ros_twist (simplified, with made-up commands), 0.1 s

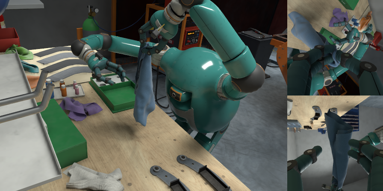R 507 -33 212, -23 92 -30, -97 -24 0, 50, tips 0 -34 146, 12 33 146, -12 32 146. L 484 101 389, 10 -61 -78, 41 -69 60, 0, tips 0 6 144, 12 -9 146, -12 -9 145. Base. Camera 978 697 654, -56 -66 -51, -79 61 7

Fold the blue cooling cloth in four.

right_twist: {linear: {x: 0.000, y: 0.000, z: 0.000}, angular: {x: 0.00, y: 0.00, z: 0.00}}
right_gripper: {position: 0.051}
right_thumb: {thumb_x: 0.000, thumb_y: 0.000, thumb_z: 0.000}
right_index: {index_x: 0.000, index_y: 0.000, index_z: 0.000}
right_middle: {middle_x: 0.000, middle_y: 0.000, middle_z: 0.000}
left_twist: {linear: {x: -0.008, y: 0.007, z: 0.001}, angular: {x: -0.06, y: 0.14, z: 0.07}}
left_gripper: {position: 0.000}
left_thumb: {thumb_x: 0.000, thumb_y: 0.000, thumb_z: 0.000}
left_index: {index_x: 0.000, index_y: 0.000, index_z: 0.000}
left_middle: {middle_x: 0.000, middle_y: 0.000, middle_z: 0.000}
cmd_vel: {linear: {x: 0.000, y: 0.000}, angular: {z: 0.00}}
